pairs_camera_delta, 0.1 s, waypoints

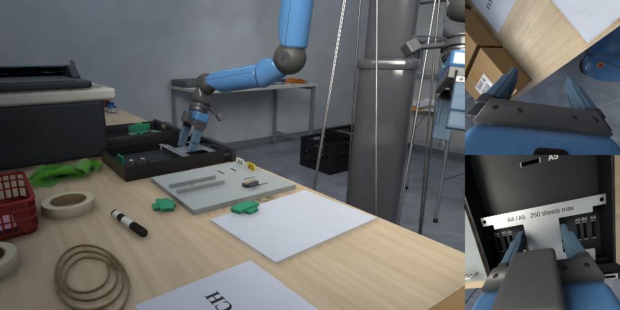R -158 -33 1265, -30 95 4, -55 -21 81, 71. L 376 -47 630, -21 98 -5, 31 11 94, 94. Base. Camera 349, -1 -96 -27

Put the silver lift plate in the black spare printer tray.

R: position x=+1 y=+8 z=+1 rotation rx=+0.4 ry=+0.6 rz=+0.4 grip=-12 | L: position x=+0 y=+0 z=-1 | base forward=+0 left=+0 turn_left=+0.0
